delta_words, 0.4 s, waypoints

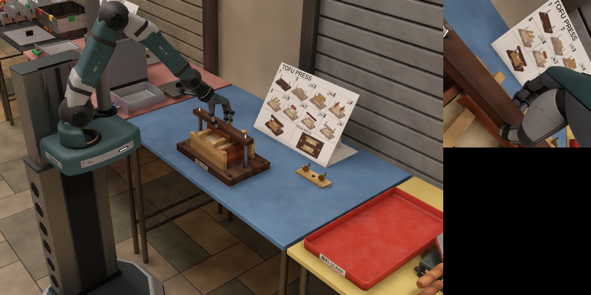R -5 987 1856, 13 98 -16, 78 0 62, 29, tips 15 23 125, 21 67 126, 5 68 125. Base. Camera 1965, 0 51 86, 100 1 0

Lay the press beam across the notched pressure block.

R right 0 tipleft 1 open 13t500492500i500509499m500508500 B500500500
